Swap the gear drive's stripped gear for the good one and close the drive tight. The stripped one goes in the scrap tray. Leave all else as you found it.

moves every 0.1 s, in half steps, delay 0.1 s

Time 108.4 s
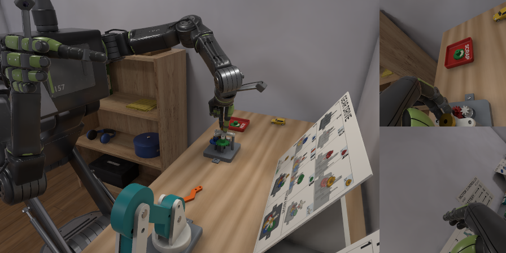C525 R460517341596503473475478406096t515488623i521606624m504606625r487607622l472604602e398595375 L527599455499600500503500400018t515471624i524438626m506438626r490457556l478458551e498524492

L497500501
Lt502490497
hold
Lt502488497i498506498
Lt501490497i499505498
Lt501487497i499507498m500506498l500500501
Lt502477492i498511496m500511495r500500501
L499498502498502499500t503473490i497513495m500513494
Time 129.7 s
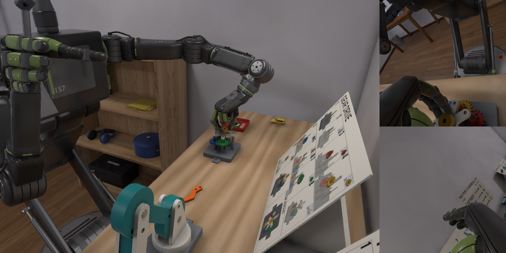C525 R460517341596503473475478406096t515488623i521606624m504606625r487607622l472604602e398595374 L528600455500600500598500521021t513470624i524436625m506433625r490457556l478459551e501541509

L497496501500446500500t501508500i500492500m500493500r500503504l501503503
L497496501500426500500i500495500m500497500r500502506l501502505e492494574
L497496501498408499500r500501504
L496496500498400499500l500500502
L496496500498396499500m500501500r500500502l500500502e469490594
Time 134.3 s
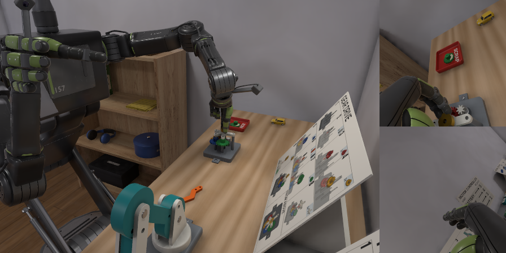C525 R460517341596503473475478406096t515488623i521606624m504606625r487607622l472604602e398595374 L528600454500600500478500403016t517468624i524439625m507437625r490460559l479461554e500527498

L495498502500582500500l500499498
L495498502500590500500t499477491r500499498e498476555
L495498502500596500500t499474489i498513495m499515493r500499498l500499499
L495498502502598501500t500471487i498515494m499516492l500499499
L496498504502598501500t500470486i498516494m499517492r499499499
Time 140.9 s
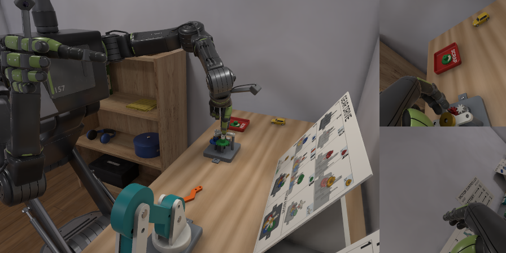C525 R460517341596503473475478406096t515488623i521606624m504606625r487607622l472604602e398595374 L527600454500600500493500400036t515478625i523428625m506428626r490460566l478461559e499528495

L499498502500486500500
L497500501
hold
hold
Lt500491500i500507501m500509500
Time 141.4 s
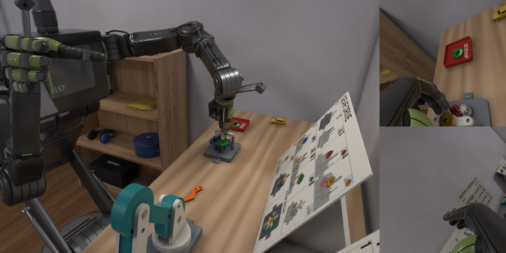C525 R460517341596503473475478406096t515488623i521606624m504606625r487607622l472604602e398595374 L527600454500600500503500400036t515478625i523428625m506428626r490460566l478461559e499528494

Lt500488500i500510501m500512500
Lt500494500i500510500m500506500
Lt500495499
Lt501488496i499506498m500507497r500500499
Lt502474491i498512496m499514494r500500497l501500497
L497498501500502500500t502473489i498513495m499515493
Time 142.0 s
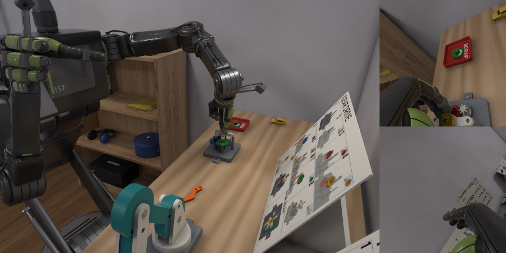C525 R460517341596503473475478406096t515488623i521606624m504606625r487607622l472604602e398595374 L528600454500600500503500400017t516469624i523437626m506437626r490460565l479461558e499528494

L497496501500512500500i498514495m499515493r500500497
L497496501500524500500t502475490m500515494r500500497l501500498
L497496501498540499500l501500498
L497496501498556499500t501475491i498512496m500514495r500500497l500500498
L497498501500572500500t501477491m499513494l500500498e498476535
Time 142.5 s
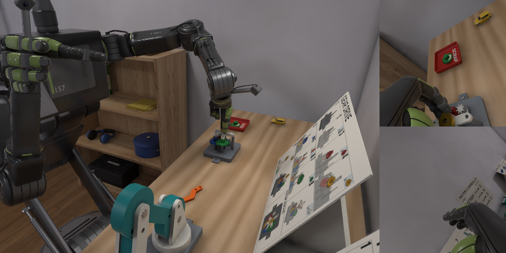C525 R460517341596503473475478406096t515488623i521606624m504606625r487607622l472604602e398595374 L527600454500600499474499403017t516469624i523438625m506437626r490460560l479461555e500526498

L497498501500586500500t500478492i499511496r500499497l500500498
L496498503500592500500t500477491l500499498
L496498503500596500500t501475490i499512496m500513494r500499498e496482567
L496498503500596500500t501472489i498513496m500514494r500499499l500499499e495500578
L496498503500598500500i497513495m500515493l500499499
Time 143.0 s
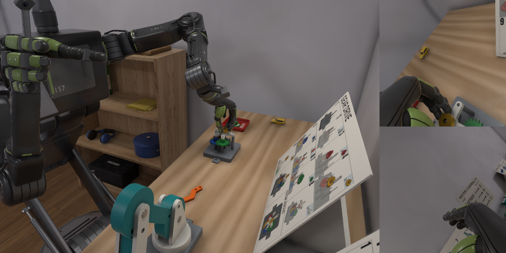C525 R460517341596503474475478406096t515488623i521606624m504606625r487607622l472604602e398595374 L527600454499600500409499458016t516469624i524438625m505437625r490459557l478459552e499522515

L496498503500596500500r500499499
L496498503498596499500r499499499l500499499e482530596
L497498505498596499500t500473489r499499499
L497498505500594500500
L497498505500586500500t500472488i498515495r500499500
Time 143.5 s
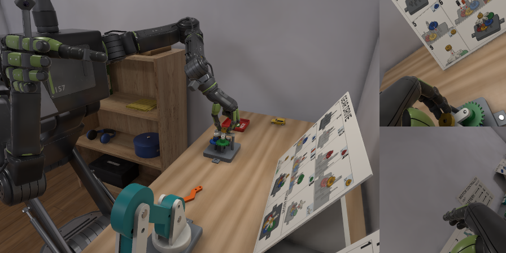C525 R460517341596503474475478406096t515488623i521606624m504606625r487607622l472604602e398595374 L527600455500600500411500545016t516468624i523437625m505437625r490458556l478458551e494527539

L497498505499578502500
L498500504499570502500
L498500504500566500500t500472488i498516494m500517492
L498498504500562500500
L498498504499560502500e502524501
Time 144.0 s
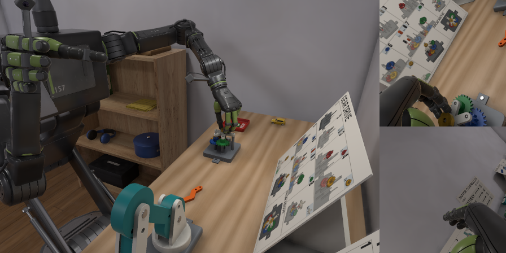C525 R460517341596503473475478406096t515488623i521606624m504606625r487607622l472604602e398595374 L527600455501600500457500590016t515468624i524437625m506436626r490457556l478458551e491529545

L499498502499562502500t501473489i498515495e505542498
L499498502499564502500e512554490
L499498502499570502500
L498498504501582503500t501474490i497513495m499516493
L499498502502590501500t501476491
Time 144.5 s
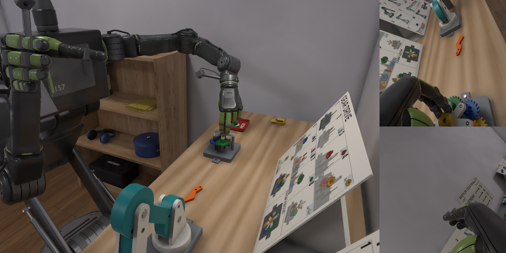C525 R460517341596503473475478406096t515488623i521606624m504606625r487607622l472604602e397595375 L528600455501600500521500598016t515468624i524438625m506436626r490457556l478458551e495539540

L499498502502596501500
L499496502501596503500i498513496
L499496502501594503500t501474490
L499496502500586500500t501475491e520500405
L499496502500570500500t500482494i499510497m501512495
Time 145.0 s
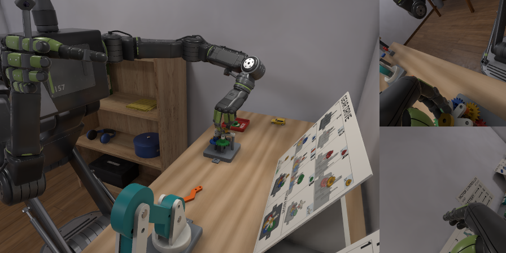C525 R460517341596503473475478406096t515488623i521606624m504606625r487607622l472604602e398595374 L528600455500600499588501547016t515468624i523438625m505437626r490457556l478458551e501542517

L497496501502554501500m501513495e506492434
L497496501503540499500i499509497m501512495
L497496501501526498500t501483495i499507498m500511496
hold
L499496502500502500500
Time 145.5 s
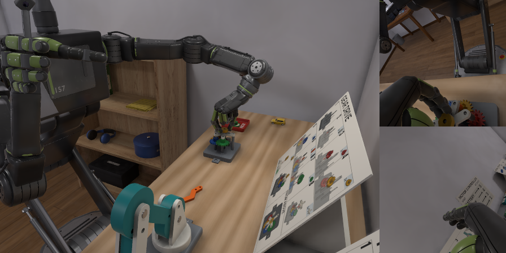C525 R460517341596503473475478406096t515488623i521606624m504606625r487607622l472604602e398595374 L528600455500600499599500517017t514469624i524438625m506436626r490457556l478458551e501541507

Lt502481493i498508497m499512495
Lt502480493i498509497m499513494
Lt501488496i499506498m500508497
Lt500498500i500501500m501501500
L497494501500496500500t500502500i500498500m501498500
L497494501500484500500t500504500i500496500m500496500
L497494501500466500500t500507500i500492500m500493500r500501501l500501501
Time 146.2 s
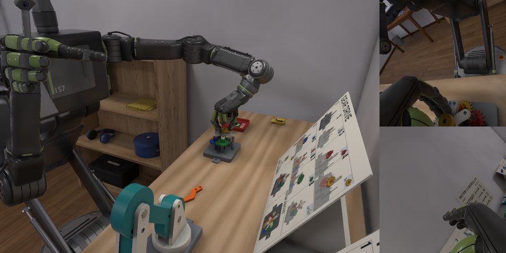C525 R460517341596503473475478406096t515488623i521606624m504606625r487607622l472604602e398595374 L528600455499600500598501519021t514471625i524437626m507434626r490457556l478458551e501541508

L497496501500448500500t501508500i500492500m500492499r500502504
L496496503500430500500t501505500m500496499l501502505e494494571
L497496501500412500500r500501507l501501504
L496496500498400499500m500501500l501501506
L496498500498394499500r500500504
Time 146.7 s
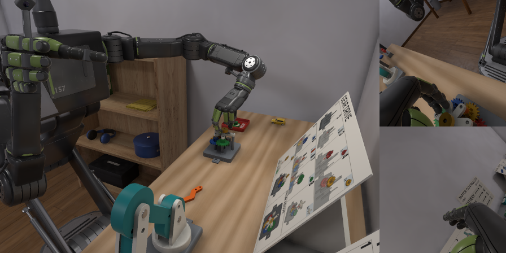C525 R460517341596503474475478406096t515488623i521606624m504606625r487607622l472604602e398595374 L528599455500600501568500573036t514479624i524428626m507427625r490460563l478460555e498541529

L496498500498398499500r500500502l501501503e468486582
L496498500498410499500l500500502e471474564
L496496498498422499500r500500501l500500501
L496498498500428500500
L496496498500430500500
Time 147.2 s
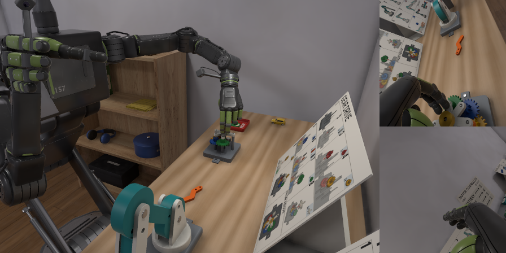C525 R460517341596503473475478406096t515488623i521606624m504606625r487607622l472604602e398595374 L528599456500600500490500600036t514479624i524428626m507428625r490460566l479461560e492536545

L496498498498432499500e493478510
L496498498498434499500
L496498498500434500500e503486495
L496498498500432500500
L499496497498426499500
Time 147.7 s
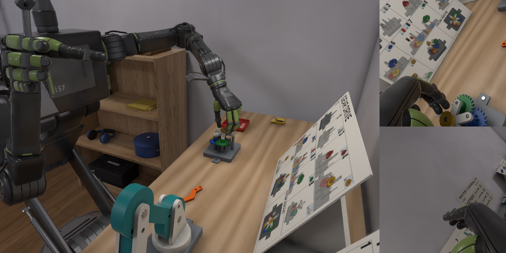C525 R460517341596503473475478406096t515488623i521606624m504606625r487607622l472604602e398595374 L527600456500600500434499576036t514479624i524428626m507428625r490460566l479461560e492532545

L499498497500414500500e521488457
L499498497500404500500
L497496496500398500500
L497498496500394500500e530490403
L499498497502392501500
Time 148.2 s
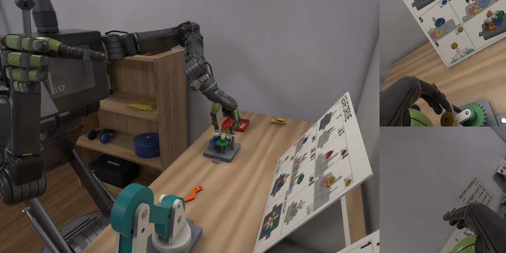C525 R460517341596503473475478406096t515488623i521606624m504606625r487607622l472604602e398595374 L527600455499600499400499501036t514479624i524428626m507428625r490460566l479461560e498530527

L499498497502398501500
L496500498502410501500
L496500500502426501500e507508432
L497500501502446501500
L497500501500466500500
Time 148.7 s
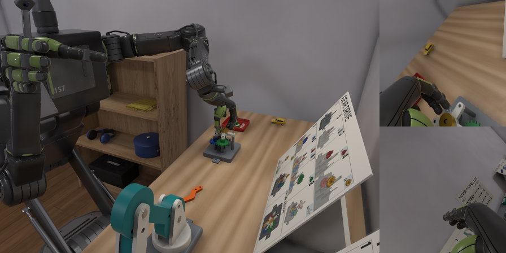C525 R460517341596503473475478406096t515488623i521606624m504606625r487607622l472604602e398595374 L527600454500600500431500427036t514479624i524428626m507428625r490460566l479461560e501531508

L497500501500484500500
hold
hold
L498498499t501492500i500508500m500508500
Lt501495499i500503499m500503499
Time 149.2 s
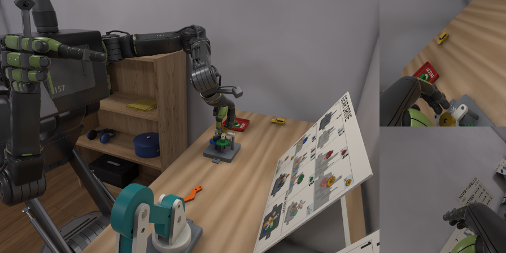C525 R460517341596503473475478406096t515488623i521606624m504606625r487607622l472604602e398595374 L527600454500600500440500420036t514479624i524428626m507428625r490460566l479461560e501532507

Lt502480495i499510498m499510497r500500498l500500498
Lt500496500i500505500m500505500r500501500l501500500
Lt499505501i500502501m500503501r500500501
Lt500491498i500503499m500504499r500499500
Lt503472489i498511496m499511494r500500497l500500498
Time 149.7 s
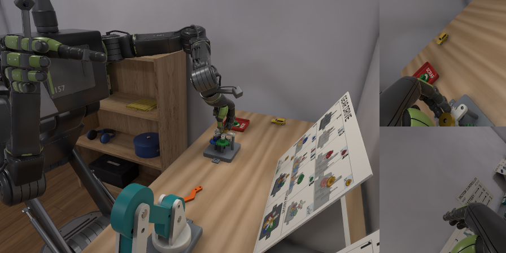C525 R460517341596503473475478406096t515488623i521606624m504606625r487607622l472604602e398595374 L527600454500600500440500420022t515472624i523436626m506435625r490460566l479461559e501532507

Lt504465484i498515494m499516492r500500497
Li498515494r500500497l500500497
L499498502500508500500t504466484i498518493m499519492r500500497l501500497
L499498502500520500500t504465483i497518493m499520491r500500497
L498498504500536500500i497518493r500500497l501499498
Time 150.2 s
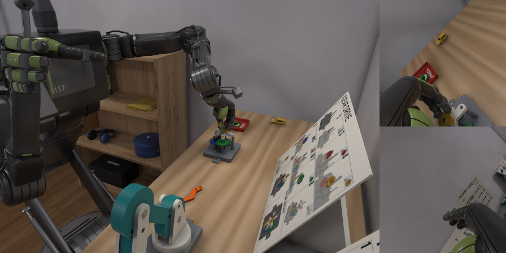C525 R460517341596503473475478406096t515488623i521606624m504606625r487607622l472604602e398595374 L527600454500600500436500423015t516468623i524438624m505437624r490460561l479461555e501532508

L496498503500550500500t503463482i497518493r500500497l500500498
L497498501500564500500t503461479i497520492m501519490l500500498e495488551
L497498501500576500500t502461479r500499498l500499498
L496498503500584500500t502462480m499519491
L496498503500588500500i498519492m496519491r500499499l500499499e482496582
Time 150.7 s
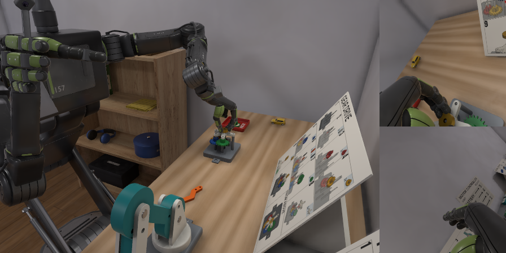C525 R460517341596503474475478406096t515488623i521606624m504606625r487607622l472604602e398595374 L527600454500600500405500469016t517468624i523438624m510437624r490459558l479460552e499530523

L496498503500588500500t501463481i498518493r499499499l500499499
L498498504500590500500t501465482m499518491
L498498504500590500500t501466483i498517493r499499499l500499499
L498498504499588502500e474502556
L498500504499580502500t501467484i498517494m497518492r500499499
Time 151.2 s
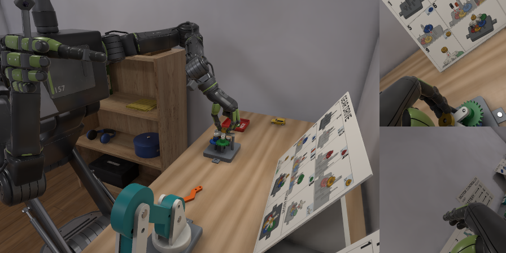C525 R460517341596503474475478406096t515488623i521606624m504606625r487607622l472604602e398595374 L527600455500600501413499550016t516468623i524438625m508436625r490458556l478458551e493531542

L498500504497574501500i497516494
L498500504500568500500
L500500504500564500500t502468485r500499500
L501498503499562502500t502467484
L501498503499558502500
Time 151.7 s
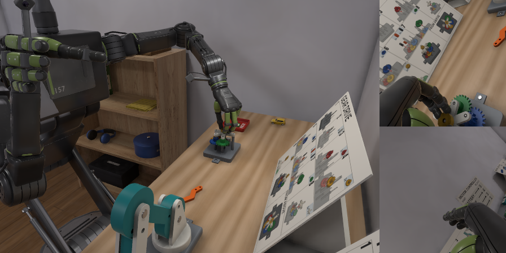C525 R460517341596503473475478406096t515488623i521606624m504606625r487607622l472604602e398595374 L527600455500600500462500593015t516467623i523437625m505436625r490457556l478458551e491533545

L501498503500554500500
L501498503500552500500
L502498501499550502500
L502498501499550502500
L500498500499552502500
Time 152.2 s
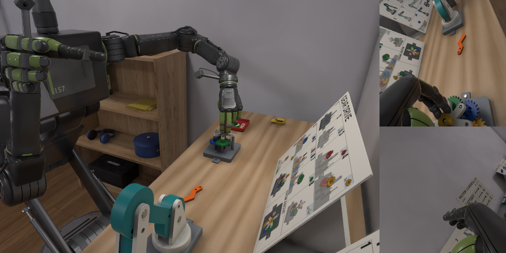C525 R460517341596503473475478406096t515488623i521606624m504606625r487607622l472604602e398595374 L527600455500600500511500599015t517467623i523437625m505437625r490457556l478458551e494537540

L500498500500552500500t500467484i498518493
L500498500502552501500
L500498500502550501500
L500498500502550501500
L500498500500552500500t498467484
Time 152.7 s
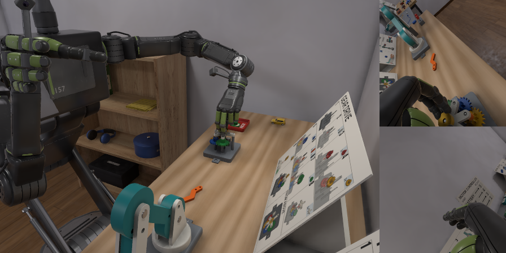C525 R460517341596503473475478406096t515488623i521606624m504606625r487607622l472604602e398595374 L528600455500600500555500583015t517467623i524437625m505437624r490457556l478458551e498540530

L500496500500552500500e517498444
L499496502502552501500
L500498500502552501500
L498496499502552501500t495469485
L496496498502550501500t493471486i497516494
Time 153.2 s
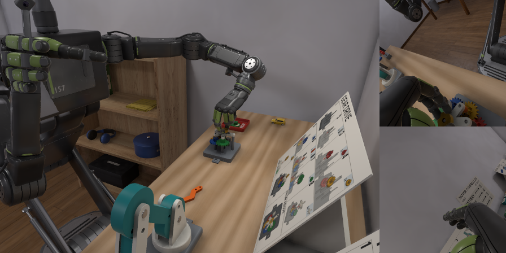C525 R460517341596503473475478406096t515488623i521606624m504606625r487607622l472604602e398595374 L528600456500600499587500549013t520465623i524438625m504437625r490457556l478458551e501541516

L496496498502544501500e503494448
L496496498500534500500t491472486i497515494
L496496498500524500500
L496496500502518501500t489473487
hold
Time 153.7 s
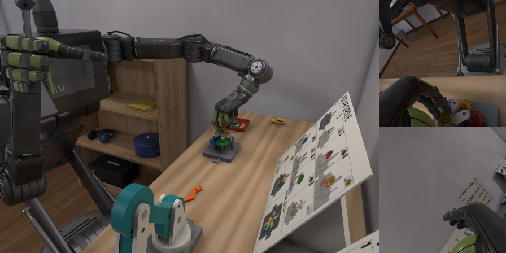C525 R460517341596503473475478406096t515488623i521606624m504606625r487607622l472604602e398595374 L528600455499600499598501520013t521465623i524438624m503437625r490457556l478458551e501540507

Lt488472486m502518491
hold
hold
hold
hold
hold
